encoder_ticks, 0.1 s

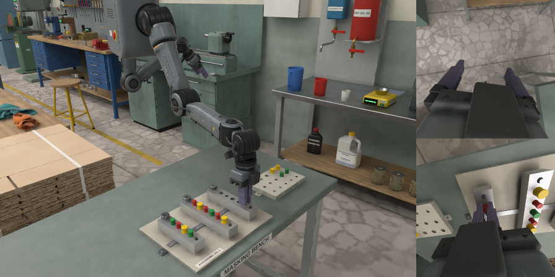R joints 5 27 80 61 4 -89 -14, 120 -787 888, 0 0 -100, -95 -32 0, 11. L joints -9 -5 4 135 -45 -92 38, 430 202 1084, 57 0 -82, 0 -100 0, 94. Torso joints 577. Base. Camera -405 -1616 1526, 40 83 -39, 90 -44 -2
2103,2360,2960,2744,2091,1037,1889,11,1942,1987,2095,3586,1536,1004,2486,94,577,0,0,2048

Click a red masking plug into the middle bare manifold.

2102,2355,2960,2740,2091,1046,1889,0,1942,1987,2096,3587,1536,1004,2485,94,577,0,0,2048
